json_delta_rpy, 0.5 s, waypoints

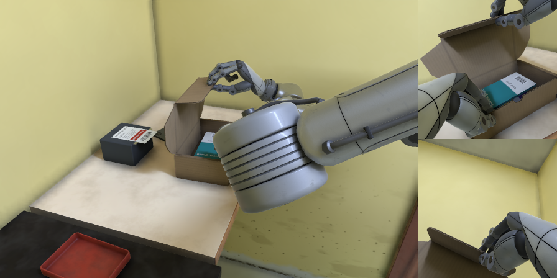R 654 -179 230, 90 34 -25, 26 2 96, 0, tips 17 44 134, 25 57 135, 7 58 135, -11 46 60. L 565 -80 71, 9 -34 -93, -99 3 -11, 0, tips 17 -43 134, 23 -57 135, 7 -56 135, -11 -47 60. Base. Camera 378 637 544, 29 -82 -50, -94 -33 -1

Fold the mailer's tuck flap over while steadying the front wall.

{"right": {"position": {"x": 2.7, "y": -0.4, "z": -18.1}, "rotation": {"roll": 0.3, "pitch": -1.7, "yaw": -0.1}, "thumb": {"thumb_x": -0.2, "thumb_y": 2.9, "thumb_z": -1.0}, "index": {"index_x": -0.3, "index_y": -1.7, "index_z": -0.7}, "middle": {"middle_x": 0.1, "middle_y": -1.7, "middle_z": -0.9}, "ring": {"ring_x": 0.0, "ring_y": 0.0, "ring_z": -0.1}}, "left": {"position": {"x": 0.6, "y": 0.2, "z": -0.2}, "rotation": {"roll": 0.0, "pitch": 0.0, "yaw": -0.1}, "thumb": {"thumb_x": -3.0, "thumb_y": -24.0, "thumb_z": -11.0}, "index": {"index_x": -1.8, "index_y": 18.5, "index_z": -9.0}, "middle": {"middle_x": -0.6, "middle_y": 5.8, "middle_z": -2.7}, "ring": {"ring_x": 0.0, "ring_y": -0.1, "ring_z": 0.0}}}
